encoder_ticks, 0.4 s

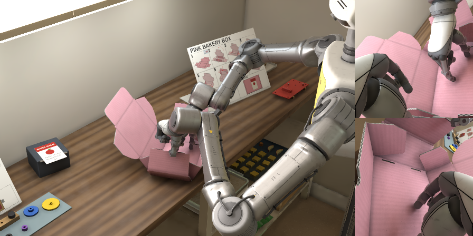R joints 57 46 -78 114 48 -45 28, 573 -36 18, 0 0 -100, 50 87 0, 47, tips 11 7 134, 16 94 135, 7 47 79, -11 44 70. L joints 36 46 -36 127 51 -69 12, 589 126 137, 15 -5 -99, -58 80 -13, 26, tips 15 -23 121, 16 -83 124, 7 -47 80, -10 -44 71. Torso joints 769. Base. Camera 223 1409 1063, 22 -83 -52, -96 -26 2
2699,2576,1156,3343,2592,1534,2370,47,11,7,134,16,94,135,7,47,79,-11,44,70,2455,2574,1634,3487,2627,1258,2182,26,15,-23,121,16,-83,124,7,-47,80,-10,-44,71,769,0,0,2048

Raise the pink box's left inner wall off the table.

2688,2571,1150,3332,2585,1540,2367,51,10,5,134,16,97,135,7,47,79,-11,44,70,2503,2472,1562,3453,2537,1225,2242,27,15,-21,122,16,-82,123,7,-47,81,-10,-44,71,768,0,0,2048
